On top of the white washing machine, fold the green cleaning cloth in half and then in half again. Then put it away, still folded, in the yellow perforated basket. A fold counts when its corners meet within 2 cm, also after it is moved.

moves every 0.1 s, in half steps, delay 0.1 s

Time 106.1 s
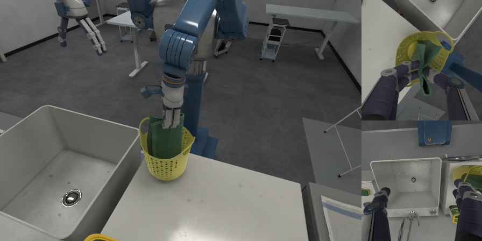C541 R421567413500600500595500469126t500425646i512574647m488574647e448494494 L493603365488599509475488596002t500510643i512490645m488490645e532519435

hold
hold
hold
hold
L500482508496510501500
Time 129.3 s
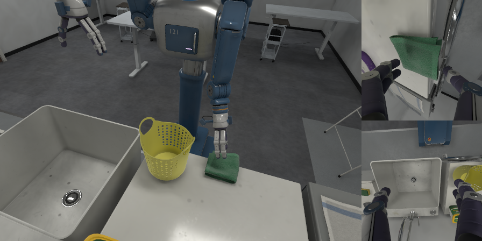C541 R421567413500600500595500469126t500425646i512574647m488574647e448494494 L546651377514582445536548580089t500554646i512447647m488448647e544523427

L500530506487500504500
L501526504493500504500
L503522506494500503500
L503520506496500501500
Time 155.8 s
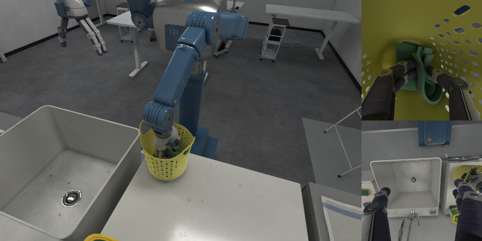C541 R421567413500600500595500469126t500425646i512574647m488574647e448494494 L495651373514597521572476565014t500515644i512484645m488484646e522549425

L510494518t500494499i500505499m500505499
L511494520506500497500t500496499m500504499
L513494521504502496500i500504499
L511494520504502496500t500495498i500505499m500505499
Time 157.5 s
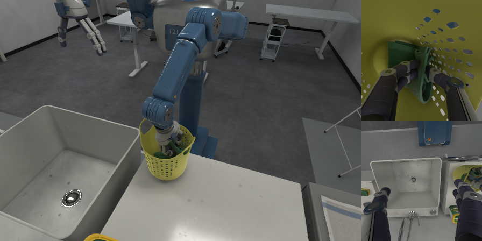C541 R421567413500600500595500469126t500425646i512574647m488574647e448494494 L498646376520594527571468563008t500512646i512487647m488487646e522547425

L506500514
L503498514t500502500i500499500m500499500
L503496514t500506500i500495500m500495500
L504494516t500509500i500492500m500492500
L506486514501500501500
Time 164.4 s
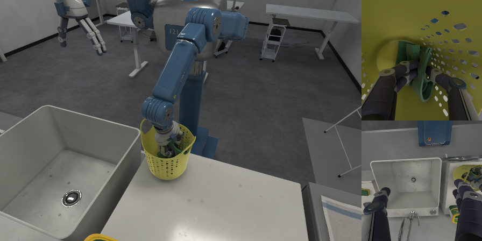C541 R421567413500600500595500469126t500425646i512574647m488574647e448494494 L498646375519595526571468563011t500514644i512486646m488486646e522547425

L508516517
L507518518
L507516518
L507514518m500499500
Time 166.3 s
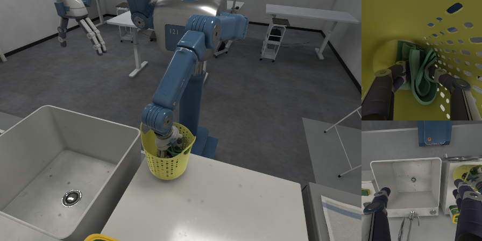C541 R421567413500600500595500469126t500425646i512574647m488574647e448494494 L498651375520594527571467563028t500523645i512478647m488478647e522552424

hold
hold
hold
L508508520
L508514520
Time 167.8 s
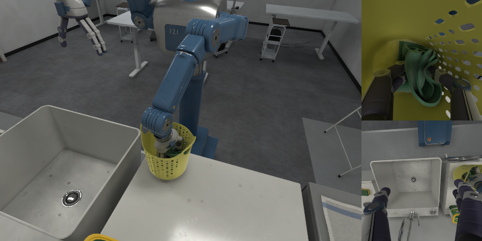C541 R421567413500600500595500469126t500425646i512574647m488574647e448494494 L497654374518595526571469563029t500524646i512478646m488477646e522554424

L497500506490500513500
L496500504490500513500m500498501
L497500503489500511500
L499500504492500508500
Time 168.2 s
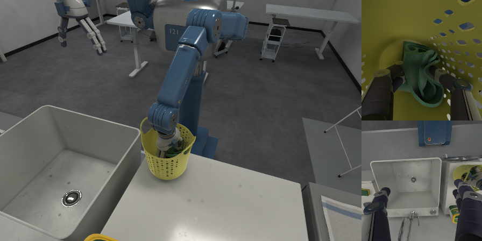C541 R421567413500600500595500469126t500425646i512574647m488574647e448494494 L496654374510598518573480565030t500524646i512476647m488477646e522547425

Li500499500
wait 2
Li500500499
Li500501500
L500494506i500501500m500499500
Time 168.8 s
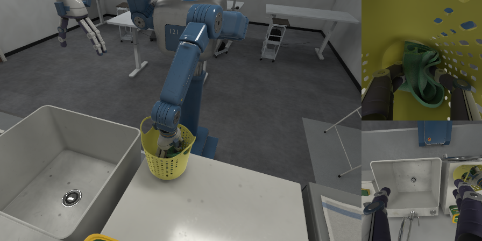C541 R421567413500600500595500469126t500425646i512574647m488574647e448494494 L496655373506599515574485566030t500524646i512476647m488477647e522545426

L499488504m500499500
L499484504t500501500i500501500m500500501
L499482504m500501500
L500484506
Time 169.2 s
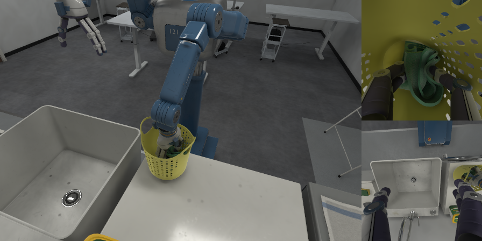C541 R421567413500600500595500469126t500425646i512574647m488574647e448494494 L496653373506599515574485566031t500524646i512476647m488476647e522544426

L500490506t500499500
hold
hold
hold
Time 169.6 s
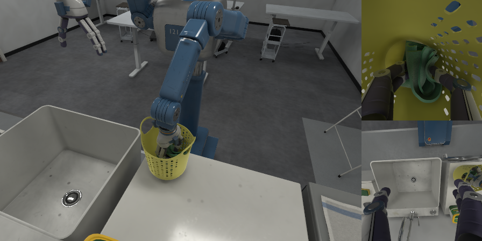C541 R421567413500600500595500469126t500425646i512574647m488574647e448494494 L496651373506599515574485566030t500524646i512477647m488477647e523543426

L503498508506502494500t500495500i500505500m500505500
L506500511511502489500m500506500
L508504517514500486500t500495500i500505500m500506500
L511506520514500486500t500495500i500505500m500506500
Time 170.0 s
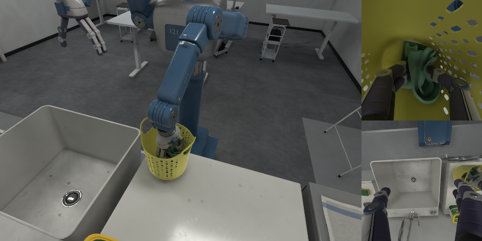C541 R421567413500600500595500469126t500425646i512574647m488574647e448494494 L496652373510598519573480565023t500520646i512480647m488480647e522546425

L514506523513500487500t500495500i500505500m500506500
L516508524511500489500t500495500i500505500m500506500
L513506524t500495500i500506500m500506500
Lt500494500i500506500m500506500
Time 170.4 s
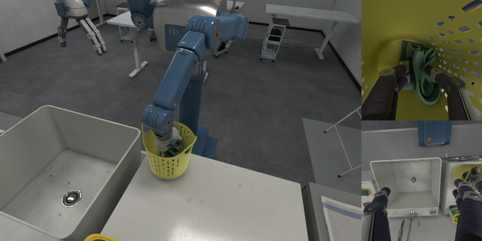C541 R421567413500600500595500469126t500425646i512574647m488574647e448494494 L497652374519595526571468563011t500515646i512486647m488487647e522552424

Lt500494499i500506499m500507499
Lt500493499i500506499m500507499
Lt500497499i500506499m500508499
Li500506500m500508499
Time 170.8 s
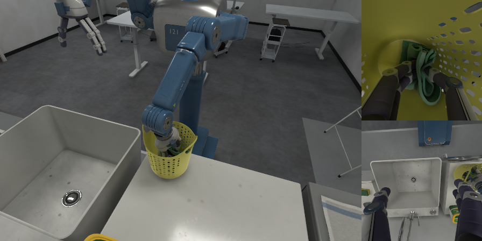C541 R421567413500600500595500469126t500425646i512574647m488574647e448494494 L497652374519595526571468563005t500512647i512490647m488491648e522553424

Li500507499m500504498
Li500508499
Li500508498
Lt500490496i500507497m500509497
Lt500484493i500511494m500514495
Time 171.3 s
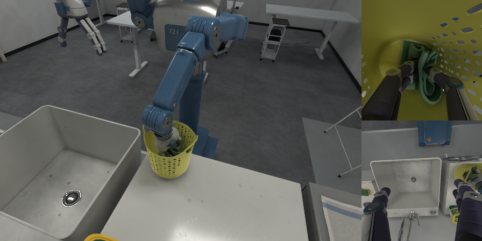C541 R421567413500600500595500469126t500425646i512574647m488574647e448494494 L497652374519595526571468563004t500514647i512493648m488492648e522553424

Lt500479490i500514492m500517493
L511506523
hold
hold
hold
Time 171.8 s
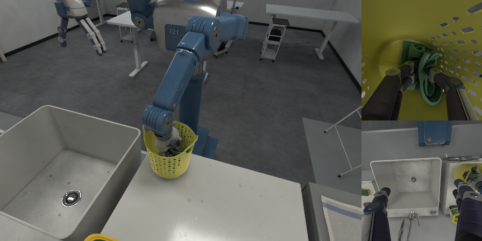C541 R421567413500600500595500469126t500425646i512574647m488574647e448494494 L498652374519595526571468563002t500513647i512494647m488495647e522553424

L510504521t500484492i500510495m500511494
L510502518t500499497i500494499m500495499
L508500517t500516499i500477500m500477500
L508498517501500501500t500522500i500472500m500471500
L508496517500500503500t500523500i500475500m500474499
L507494516500500503500t500511499i500488499m500487499
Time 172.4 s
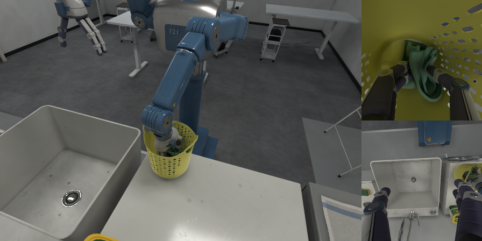C541 R421567412500600500595500469126t500425646i512574647m488574647e448494494 L497652374518595526571469563031t500526646i512477647m488478647e522553424

L507494513500502503500t500504500
L507494513500502503500
L508494514499500501500t500499500
L506494514499500501500
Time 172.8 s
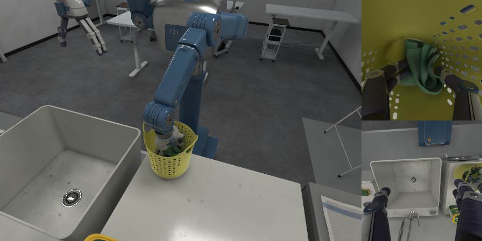C541 R421567413500600500595500469126t500425646i512574647m488574647e448494494 L497650372516596523572473564055t500537646i512465646m488465646e522550424

L504494513499500504500
L504496513499500504500
L503496511499500504500
L501496510497500503500
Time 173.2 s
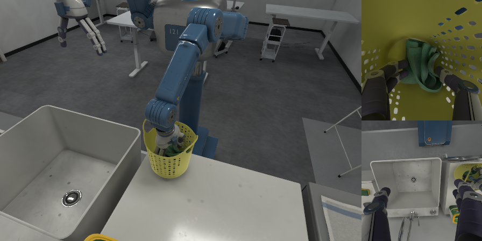C541 R421567413500600500595500469126t500425646i512574647m488574647e448494494 L497648372513597521573476565054t500536645i512465646m488465646e523547425

L501498510497500503500
L500498508497500503500
L501498507499502504500
L500496506497502506500
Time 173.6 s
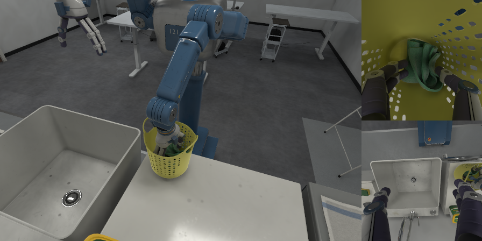C541 R421567413500600500595500469126t500425646i512574647m488574647e448494494 L496648372511598519573479565054t500536645i512465646m488465646e523545425

hold
hold
hold
L503498508t500507500i500494500m500494500
L504498510t500513500i500487500m500487500
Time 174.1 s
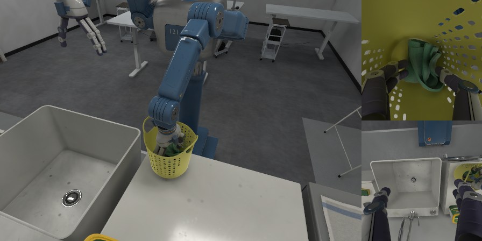C541 R421567413500600500595500469126t500425646i512574647m488574647e448494494 L496648372509598517574482565054t500536645i512465646m488465646e523543426

L504498510499500501500t500512500
L501500510
L500504511499500501500i500497500
L499506510
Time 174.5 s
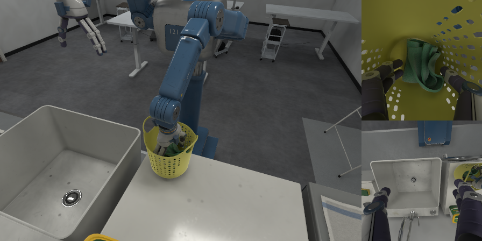C541 R421567413500600500595500469126t500425646i512574647m488574647e448494494 L497648372509598517574482565078t500548645i512453646m488453647e523543426

L500510508497500503500
L499514507
L499514507
L499516507499502504500
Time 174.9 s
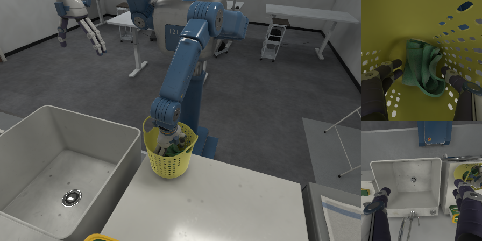C541 R421567413500600500595500469126t500425646i512574647m488574647e448494494 L496651372508598516574484566079t500549645i512452646m488452646e523543426

L500516506
L501514507497500503500
L500512506
L499510507499500501500
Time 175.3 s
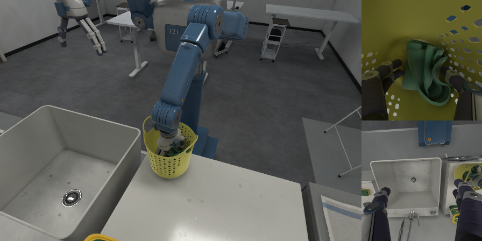C541 R421567412500600500595500469126t500425646i512574647m488574647e448494494 L496655372506599514574486566079t500549645i512452646m488452646e523545425

hold
hold
L501498507
hold
L501498507500500503500t500493500i500506500m500506500
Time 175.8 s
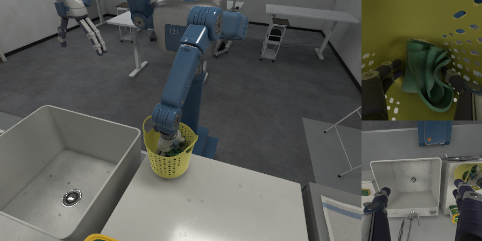C541 R421567413500600500595500469126t500425646i512574647m488574647e448494494 L496656372506599514574487566079t500549645i512452646m488452646e523546425

L499494507496500507500t500487500i500512500m500512500
L499490504492502508500i500512500m500512500
L497488503492502508500t500489500i500512500m500512500
L497488506494500508500t500497500i500503500m500503500
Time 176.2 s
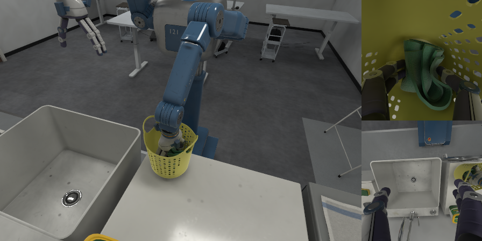C541 R421567412500600500595500469126t500425646i512574647m488574647e448494494 L496656372502599510575492566057t500537645i512463646m488463646e523543426

L499490504t500491498i500507499m500507499
L500492506t500484496i500512498m500512498
L501494507t500483496i500513498m500513498
Lt500486497i500512498m500512498
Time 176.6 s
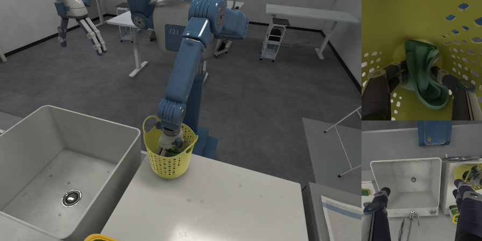C541 R421567413500600500595500469126t500425646i512574647m488574647e448494494 L496654372499600508575495567034t500524643i512473645m488473645e524541426

L503494508501500499500t500494499i500507499m500507499
L503494508t500498501i500504500m500504500
L501494507501502499500t500501502i500501501m500501501
L501494507501502499500t500502502i500500501m500500501
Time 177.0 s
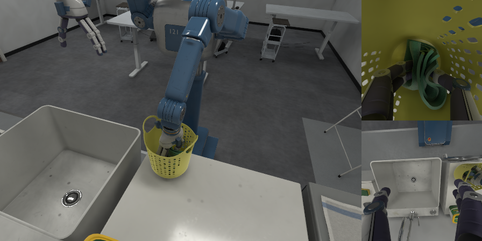C541 R421567413500600500595500469126t500425646i512574647m488574647e448494494 L496654372500600509574494567020t500518643i512481645m488480645e524540427

L503492508501500499500i500500501
L501492510501500499500i500500501
L500494508t500501501
hold
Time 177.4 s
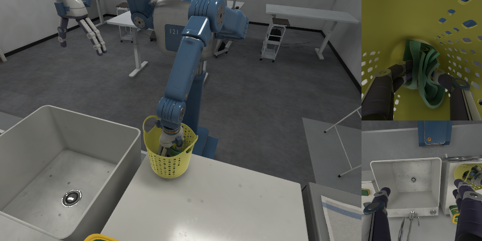C541 R421567413500600500595500469126t500425646i512574647m488574647e448494494 L496653373501599510575492566023t500520644i512479646m488479646e524540427

hold
Lm500500501
hold
L497496503499500501500t500502500i500498500m500498500
L496496501497500503500t500505500i500495500m500495500
L493496501494500508500t500508500i500493500m500493500
L494494503491500511500i500494500
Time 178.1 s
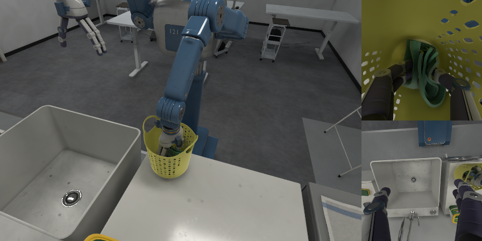C541 R421567413500600500595500469126t500425646i512574647m488574647e448494494 L496653372501600509574493566029t500523645i512478646m488477646e523540427

L499490504490502513500
L500488506489502514500
L501488507487500516500
L503488508487500516500
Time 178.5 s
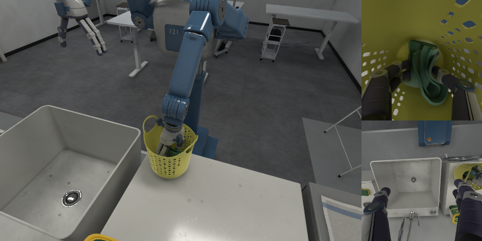C541 R421567413500600500595500469126t500425646i512574647m488574647e448494494 L495652372492600502575504566040t500530645i512472646m488472647e524535428

L501488507489500514500
L500490506491500511500
L499494507496500507500
L499496507497500503500
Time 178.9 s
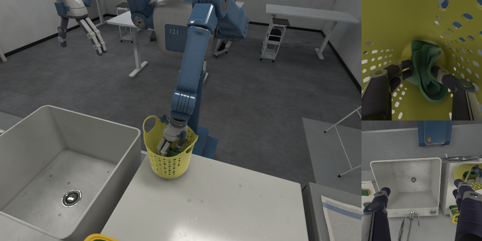C541 R421567413500600500595500469126t500425646i512574647m488574647e448494494 L495650372483598494574517566041t500530645i512472646m488472647e526530430

hold
hold
hold
hold
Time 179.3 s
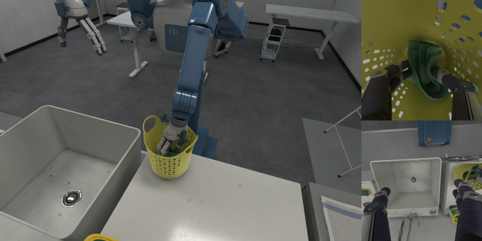C541 R421567413500600500595500469126t500425646i512574647m488574647e448494494 L495649372482598493573518566041t500530645i512472646m488472647e526530431

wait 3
L500498506501502499500t500498500i500502500m500502500
L501498507t500495500i500505500m500505500
L500500508504500499500
L501500510506500497500t500495500i500505500m500505500
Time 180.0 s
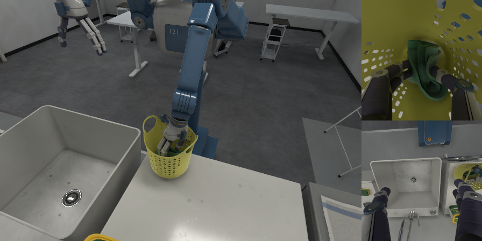C541 R421567413500600500595500469126t500425646i512574647m488574647e448494494 L495650372483598494574517565035t500527645i512474646m488475647e526530431

L503500508504500496500t500495500i500505500m500505500
L503500508504500496500t500495500i500505500m500505500
L501500507504500496500t500495500i500505500m500505500
L501498507504500496500t500495500i500505500m500505500
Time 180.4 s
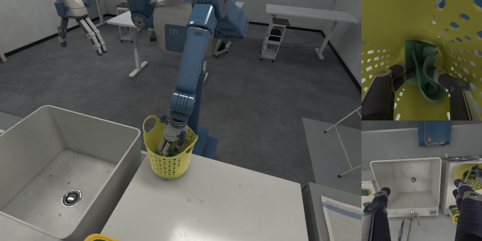C541 R421567413500600500595500469126t500425646i512574647m488574647e448494494 L496650372487599497574512566024t500521645i512480646m488480647e526531430

L501498510504500496500t500495500i500505500m500505500
L500500508503502497500t500495500i500505500m500505500
Lt500495500i500505500m500505500
L500498506t500495500i500505500m500505500
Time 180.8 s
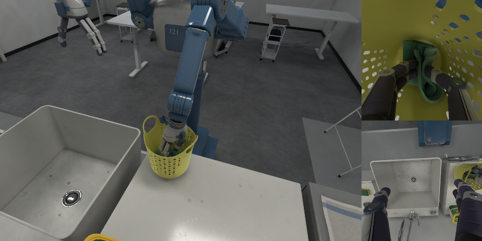C541 R421567413500600500595500469126t500425646i512574647m488574647e448494494 L496651373490599500575508566013t500516646i512486647m488486647e525532430

Lt500495500i500505500m500505500
Lt500494500i500505500m500506500
Lt500493499i500506499m500506499
Lt500498499i500507499m500507499
Li500507499m500508499
Li500507499m500508499
